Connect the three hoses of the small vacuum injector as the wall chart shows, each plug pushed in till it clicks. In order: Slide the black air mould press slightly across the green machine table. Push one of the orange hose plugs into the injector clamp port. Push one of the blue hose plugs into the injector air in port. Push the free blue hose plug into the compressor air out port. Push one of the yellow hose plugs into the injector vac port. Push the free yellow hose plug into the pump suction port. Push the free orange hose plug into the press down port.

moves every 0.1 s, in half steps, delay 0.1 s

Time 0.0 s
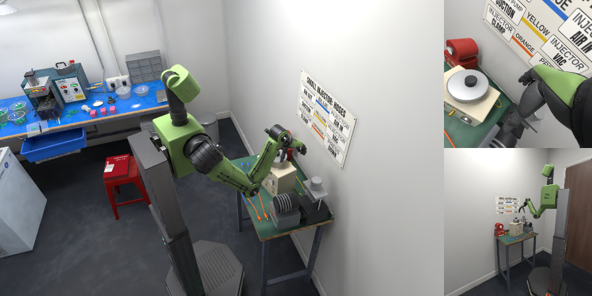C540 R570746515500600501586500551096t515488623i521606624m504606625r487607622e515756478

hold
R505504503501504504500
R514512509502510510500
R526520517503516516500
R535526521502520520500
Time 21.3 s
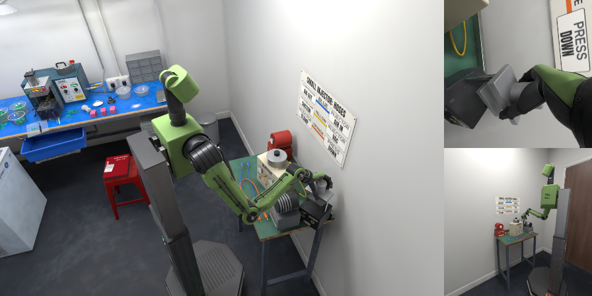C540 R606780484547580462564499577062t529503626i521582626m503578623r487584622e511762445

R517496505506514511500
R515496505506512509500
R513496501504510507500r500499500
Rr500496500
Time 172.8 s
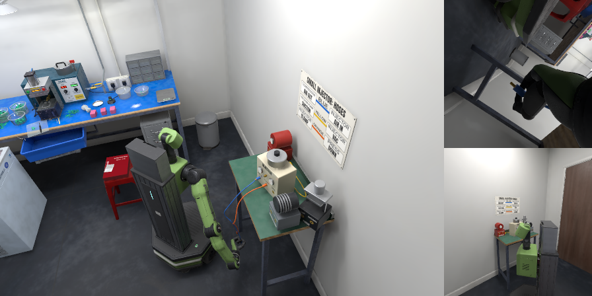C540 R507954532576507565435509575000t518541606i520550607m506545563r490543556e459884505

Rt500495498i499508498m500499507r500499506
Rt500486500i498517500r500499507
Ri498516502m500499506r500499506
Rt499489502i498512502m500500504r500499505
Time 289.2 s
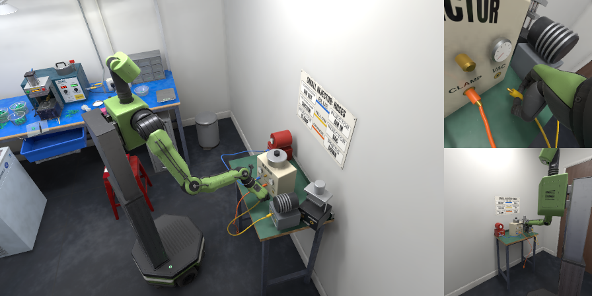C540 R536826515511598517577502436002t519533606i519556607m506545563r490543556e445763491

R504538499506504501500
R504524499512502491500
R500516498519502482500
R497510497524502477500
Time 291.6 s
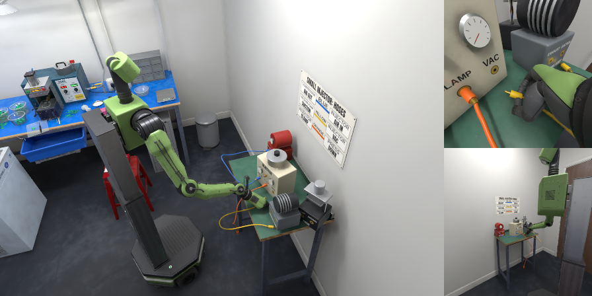C540 R538836516531584544575507434002t517533607i519556607m506545563r490543556e440764488

hold
hold
hold
hold
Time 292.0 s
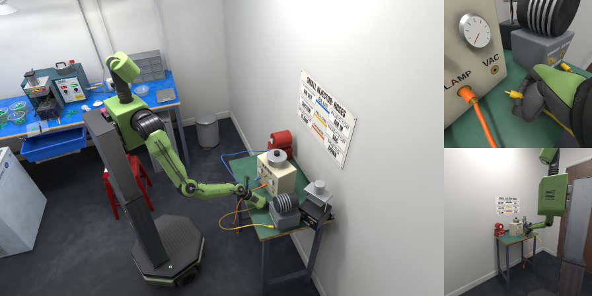C540 R538836516531584544575507434002t517533607i519556607m506545563r490543556e440764488

R500504500t503521488i505480486
Rt502518491i504483489
R502506500t502515492i503485490
Rt501513494i503486492
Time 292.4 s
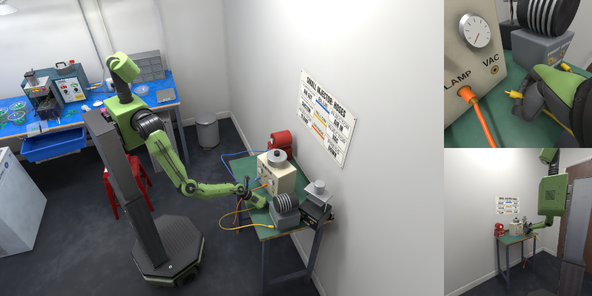C540 R538836516531584544575507434002t517533607i519556607m506545563r490543556e440764488

Rt501512494i503488492
Rt500511495i502488493
Ri502489494
Rt500510495i502489494
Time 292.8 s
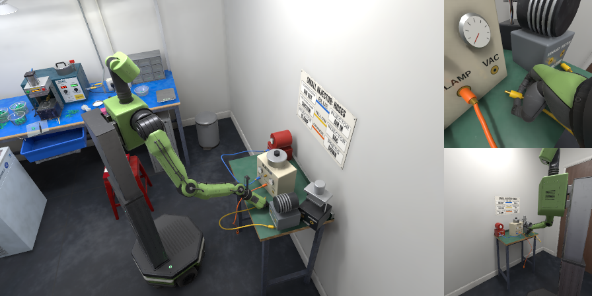C540 R538836516531584544575507434003t518533607i519556607m506545563r490543556e440764489

Ri500490494
Rt501509496
hold
hold
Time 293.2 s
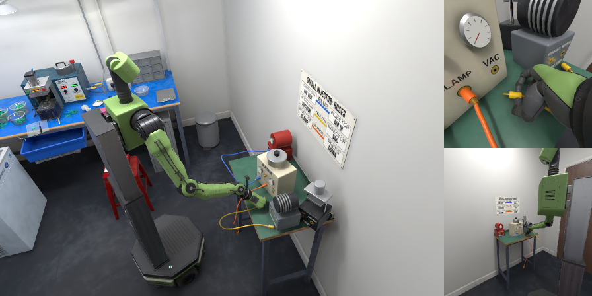C540 R538836516531584544575507434002t517533606i523556607m506545563r490543556e440765489

hold
Ri498490494
Rt502509496
hold
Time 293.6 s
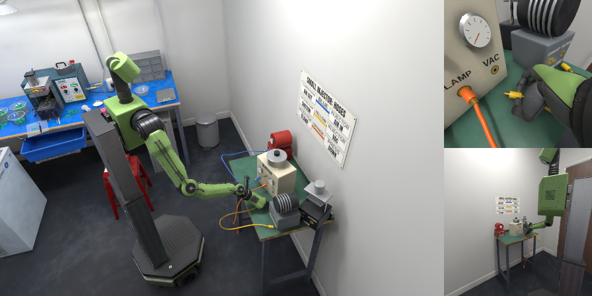C540 R538836516531584544575507434003t517533606i521557607m506545563r490543556e440765489

hold
Ri502491496
hold
hold
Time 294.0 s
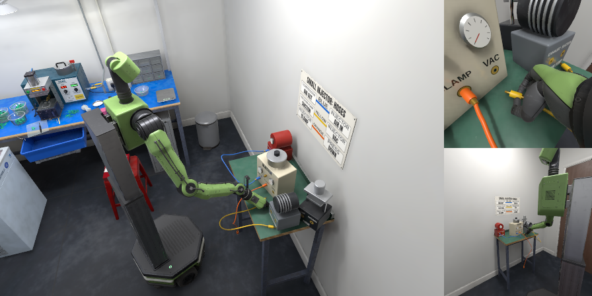C540 R538836516531584544575507434003t518533607i519557607m506545563r490543556e440764489

hold
hold
R500492500500500498500t501512494i501488494
R500480500t502519489i503482488m500499501r500500501
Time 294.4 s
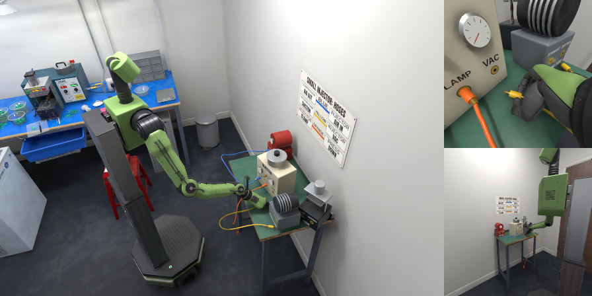C540 R538836516531584544575507434003t518533607i520557607m506545563r490543556e440764489

R500472500498508502500t503524485i504479484
R498472500500518508500i504479484m501500500r500500499
R498474500500524510500i505479485m500500499r500500499
R502478500501526512500t503524485
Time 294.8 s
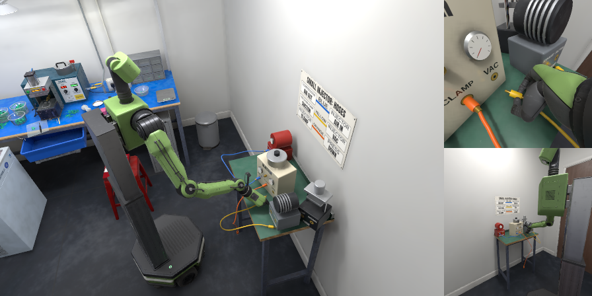C540 R538830515532585541569509428002t518533607i519556607m507545564r490543556e440764486

R504480501501526512500
R505480503502526510500
R505480503502526510500
R505480503500526510500
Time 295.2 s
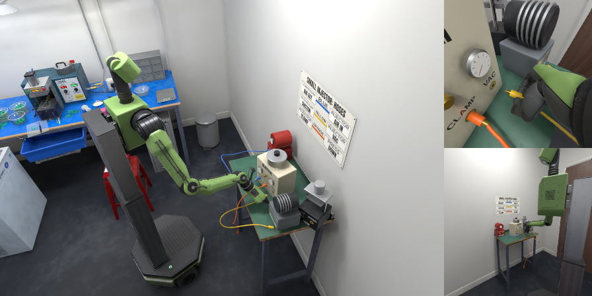C540 R539826515533587536552514416002t518533607i519556607m506545563r490543556e443763489

R503482503500522510500
R501488504501516506500
R501494504501508504500
hold
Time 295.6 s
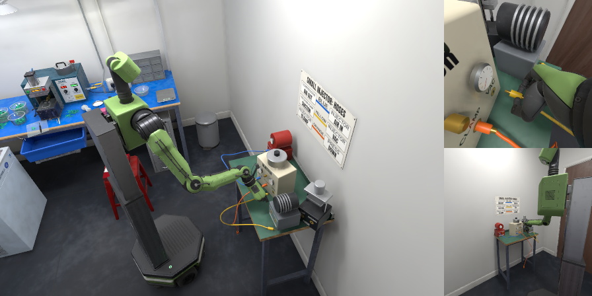C540 R539823516533589532539518410002t518534607i519556607m506545563r490543556e446763493

hold
hold
hold
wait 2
R511510506497490503500
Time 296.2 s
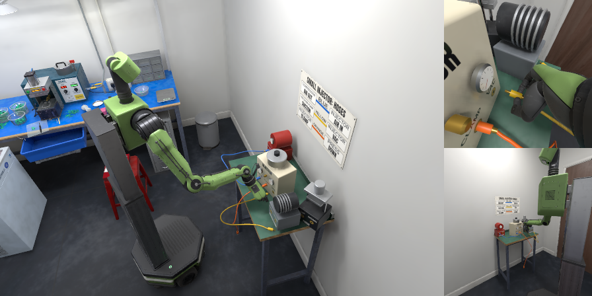C540 R539823516532589531539518409002t518534607i519556607m506545563r490543556e447763494

R523518512495482505500
R525516513497486505500
R519510510
hold
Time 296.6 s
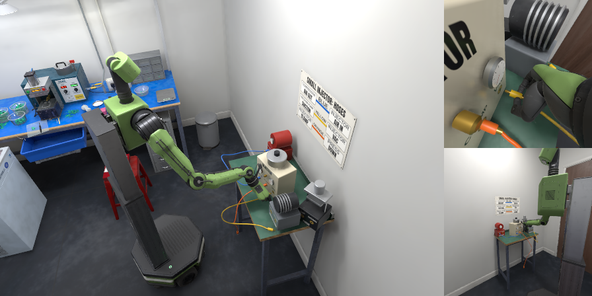C540 R543826518527591532546517413002t518534607i519556607m506545563r490543556e450762498

hold
R500498500t503524484i505479486
hold
hold
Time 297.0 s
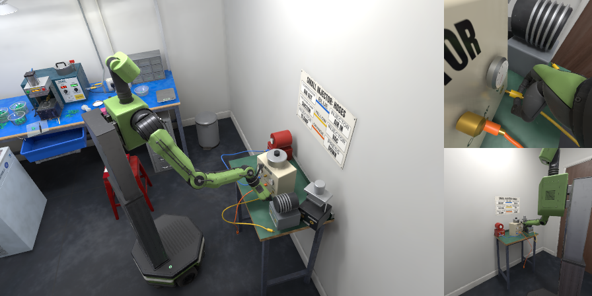C540 R544826518527591532546517413002t518534607i519556607m506545563r490543556e451762499

hold
hold
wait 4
R502498502
R505496503
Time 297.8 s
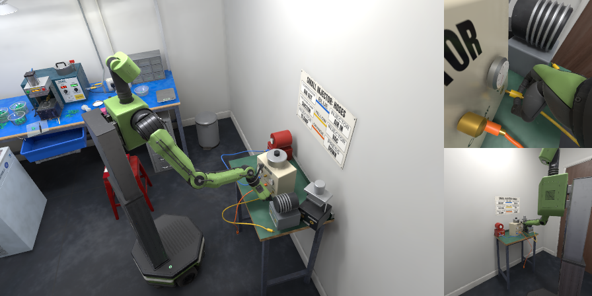C540 R544826518527591532546517413002t518534607i519556607m506545563r490543556e451762499

R509498506500500502500
R512500508
hold
R502498502
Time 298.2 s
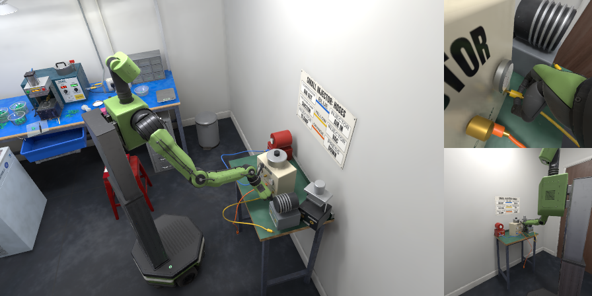C540 R546826519526591532546518413002t518534607i519556607m506545563r490543556e453761501

hold
hold
hold
hold
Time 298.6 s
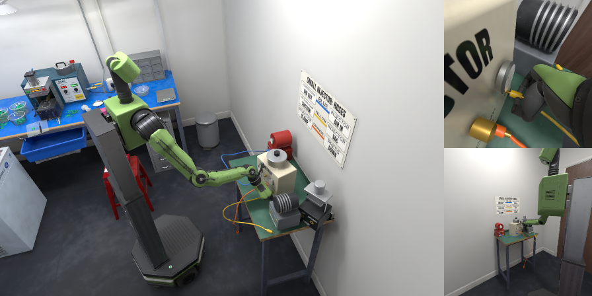C540 R546826519526591532546518413002t518534607i519556607m506545563r490543556e453761501

R502500502505502493500t503522485i505480487m500501500
R502500500510504488500t502519488i503483490
R502498500511504485500t502516490i503485492
R500496502510504488500t502515492i503486493
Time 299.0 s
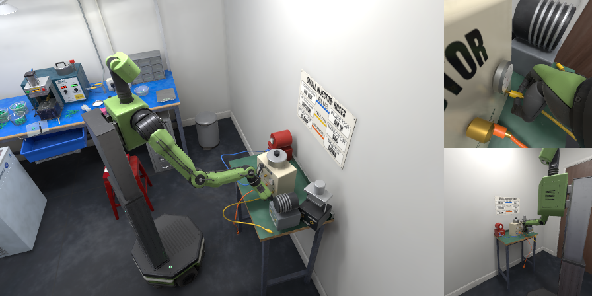C540 R546826519531589535545519413002t517534607i519557608m506545563r490543556e452762500

R500496502507502492500t502513492i502487493
R502494502t502512493i503488493
R503498503
Rt502511494i502489494
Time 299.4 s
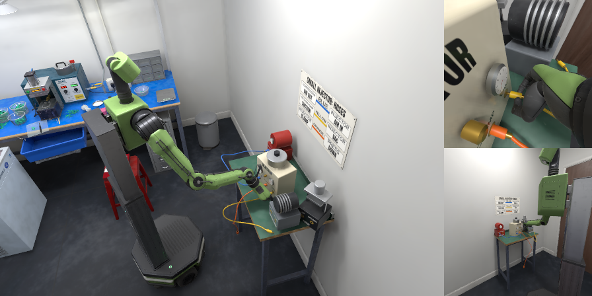C540 R546825519536585539545520413002t517534606i518557609m506545563r490543556e450762498

R501500504
Rt502510495
hold
hold
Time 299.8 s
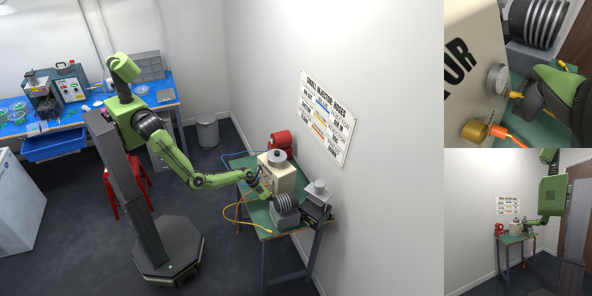C540 R546825520536585539545521413003t517534607i518557609m506545563r490543556e450762498

hold
Rt503517490i504484489m500499501r500500501
R503498503500502500500t504525483i506477482
R505498503504506499500t504526482i506475481
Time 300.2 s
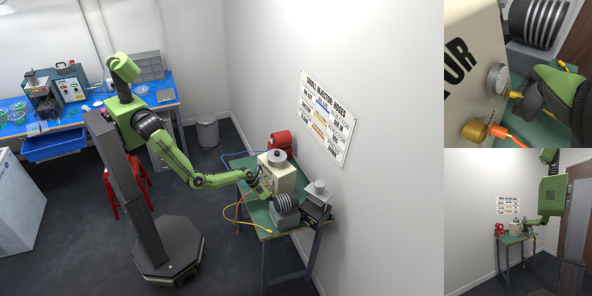C540 R546826520536585539545521413002t517534606i518557608m506545563r490543556e450762498

R505496505506510499500
R508496507t505526482m500501499r500500499
R510496508502504500500
R512494510502506502500
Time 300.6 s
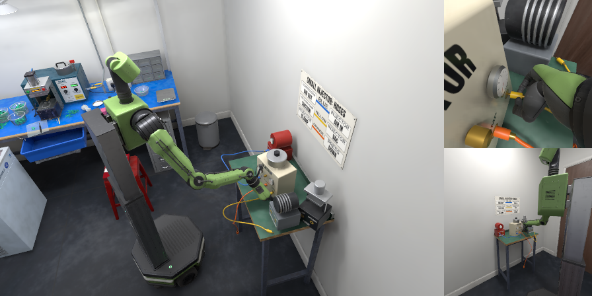C540 R547825520538584539540523411001t516535606i518557608m506545563r490543556e450762499

R512492510503508503500
R514492509504510501500
R517492511506510501500
R517490513503508503500
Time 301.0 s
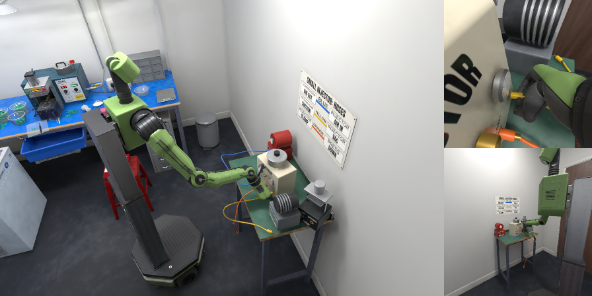C540 R548825520539583539534526410001t514535606i518557608m506545563r490543556e452762501

R517490513499504506500
hold
R517492511502498498500
hold
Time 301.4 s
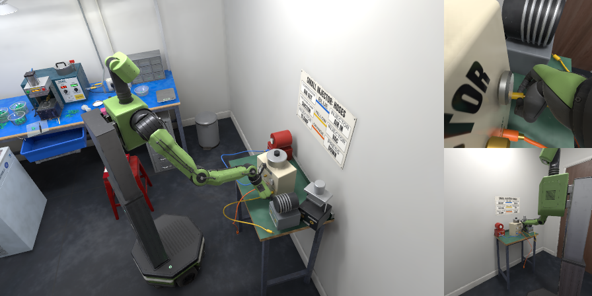C540 R548825521538585537530527408001t513535606i518557608m506545563r490543556e454761503

hold
hold
hold
hold
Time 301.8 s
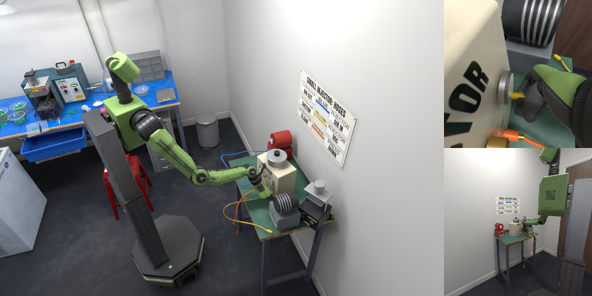C540 R548825521539584538530527409001t513535606i518557608m506545563r490543556e454761503

R514494509504504499500
R512496510504510501500
R515496511504508501500
R515494511504504499500
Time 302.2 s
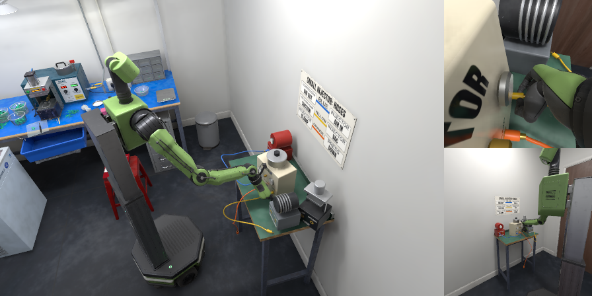C540 R549825521540584537526529408001t512536606i518557608m506545563r490543556e454761504

R515494511503500497500
R512494508502498498500
R510492508500498500500
R510492508497500505500
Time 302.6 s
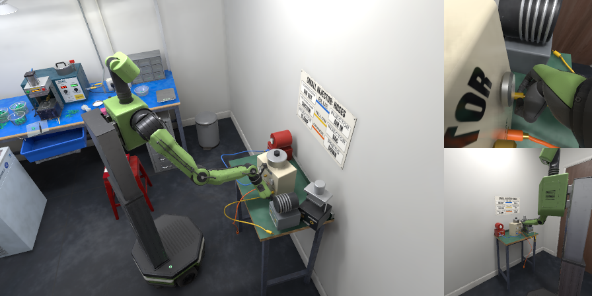C540 R549825521541583538525530408001t513535606i519557608m506545563r490543556e455761504

hold
hold
hold
hold
hold
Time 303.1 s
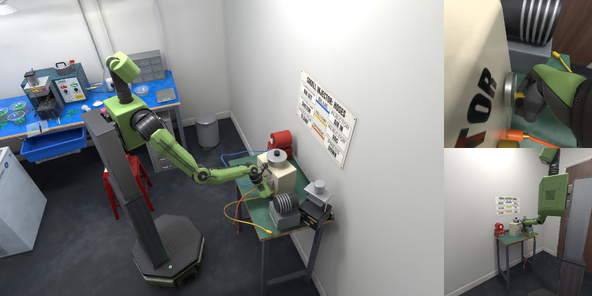C540 R549825521539584537524529407001t513535606i519557608m506545563r490543556e456760505

hold
R512494508502500498500
R512492508
R512492508500500502500
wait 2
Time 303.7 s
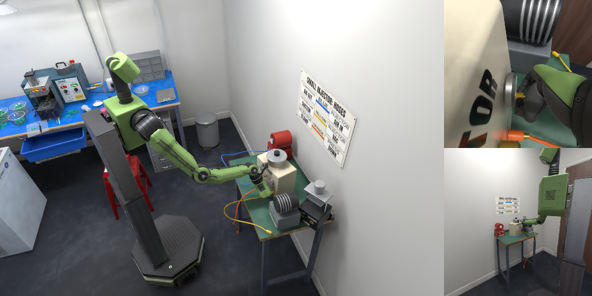C540 R549825521538585537523530407001t512536606i519557608m506545563r490543556e456760506

R509494506499496496500
R507494505499492494500
R505496503499490494500
R502496502497488495500
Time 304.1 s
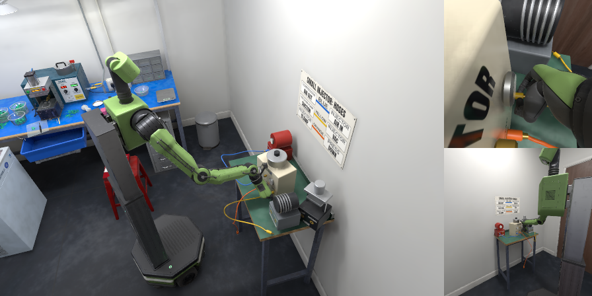C540 R549825521539584537527529408001t513535606i519557608m506545563r490543556e455760505

R498498500497486495500
R496500499496484493500
hold
R498500498498496498500
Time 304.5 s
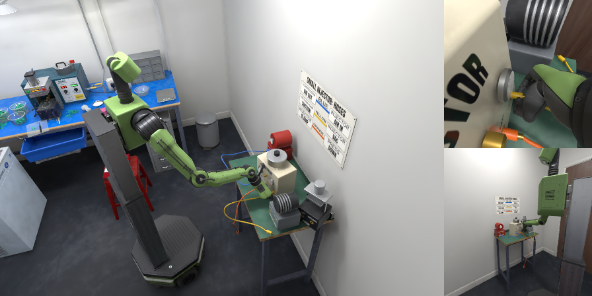C540 R549825521539583539537525410001t516535606i519557608m506545563r490543556e452762501

R498498500
hold
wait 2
Rt503520487i504480487
Rt501508496i501492496
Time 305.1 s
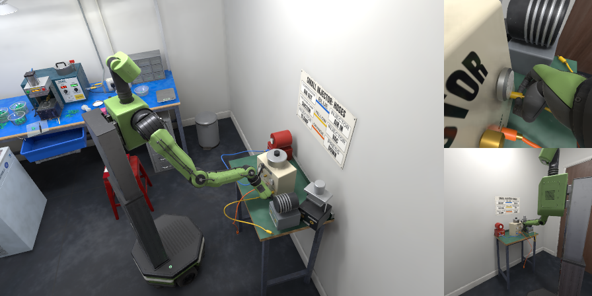C540 R549825521539584539537525411001t516535606i519557608m506545563r490543556e452762501

Rt500499500i499500500
Rt500498500i500502500
Rt501497500i500502499
R498502500t500496499i500503499
Rt501493500i499508499m500499505r500498504
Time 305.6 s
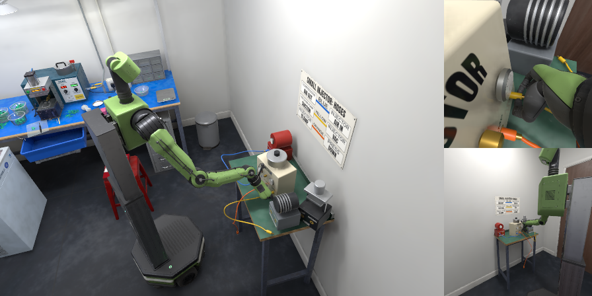C540 R549825521539584539537525411006t516531607i518560608m506545563r490543556e452762501

Rt501495500m500498507r500497506
Rt501499500i499504500m500498507r500497507
Rm500500506r500499506
R498500500m500500504
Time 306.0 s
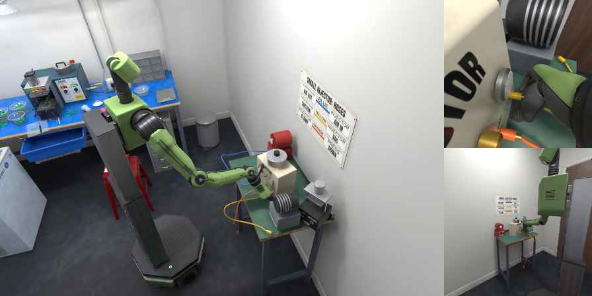C540 R548825521539583539537525411014t516526607i517567608m506543569r490540562e452762501

R491500496496494501500m500500503r500501502
R482502492492488500500m500500502r500501501
R477502488492486500500
R478502490492488500500
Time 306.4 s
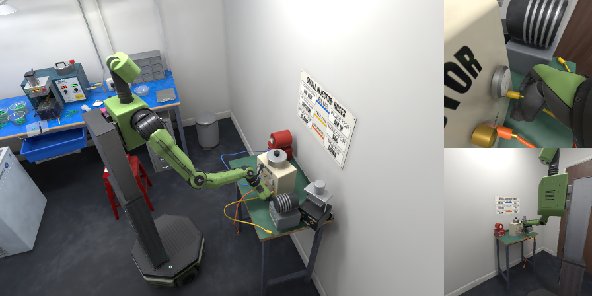C540 R546825520537585538541522412013t517527607i517567608m506543574r490540565e450762499

R485502495
R494502499498498500500
hold
hold
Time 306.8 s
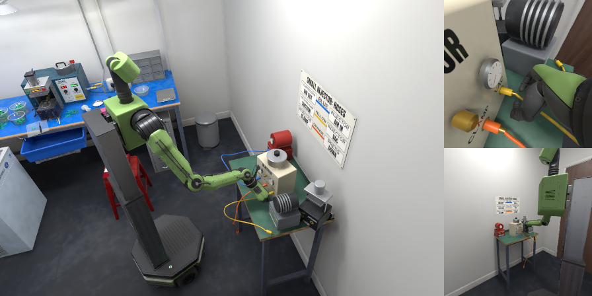C540 R543826519535586537546519413013t517527607i517567608m506543574r490540566e447763495

hold
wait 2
R502496502
Rt501504500i501496500
Rt501505500i501495500
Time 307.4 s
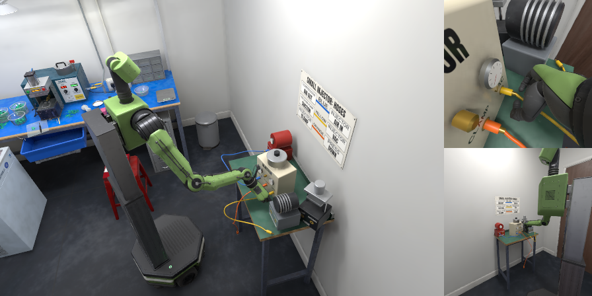C540 R543826519535586537546519413013t517527607i517567608m506543574r490540566e448763496

R500498500i501495500
Ri500495500
Ri500495500
Rt500501500i501495500
